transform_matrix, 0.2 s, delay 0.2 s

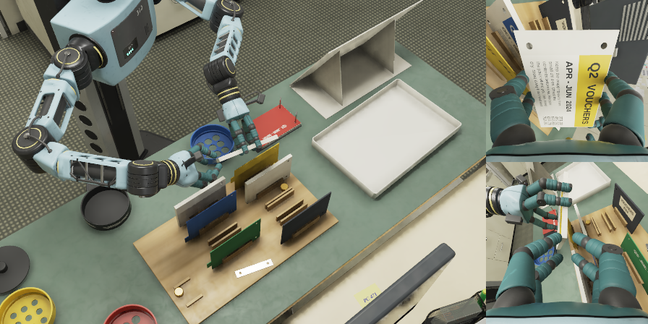R 534 -330 250, 35 76 -55, 72 -59 -36, 14, tips 19 -14 130, 19 15 131, -19 15 130, -19 -14 130. L 590 -213 209, 63 -54 -55, 32 -46 83, 100, tips 19 57 131, 19 -59 131, -19 -58 131, -19 58 132. Base. Camera 911 -970 1297, -24 53 -81, 91 41 0
right matrix: 0.602 0.719 0.347 0.534 0.271 -0.593 0.758 -0.330 0.751 -0.363 -0.552 0.250; gripper: 0.014; thumb: 0.019 -0.014 0.130; index: 0.019 0.015 0.131; middle: -0.019 0.015 0.130; ring: -0.019 -0.014 0.130
left matrix: 0.705 0.319 0.634 0.590 0.699 -0.465 -0.544 -0.213 0.121 0.826 -0.550 0.209; gripper: 0.100; thumb: 0.019 0.057 0.131; index: 0.019 -0.059 0.131; middle: -0.019 -0.058 0.131; ring: -0.019 0.058 0.132
base: 0.000 0.000 0.000

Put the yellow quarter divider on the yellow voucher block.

right matrix: 0.391 0.857 0.337 0.558 0.567 -0.512 0.645 -0.241 0.725 -0.061 -0.686 0.175; gripper: 0.016; thumb: 0.019 -0.016 0.131; index: 0.019 0.016 0.131; middle: -0.019 0.015 0.131; ring: -0.019 -0.016 0.131
left matrix: 0.625 0.669 0.401 0.572 0.780 -0.554 -0.291 -0.100 0.028 0.495 -0.869 0.165; gripper: 0.085; thumb: 0.019 0.039 0.133; index: 0.019 -0.030 0.134; middle: -0.019 -0.029 0.133; ring: -0.019 0.031 0.134
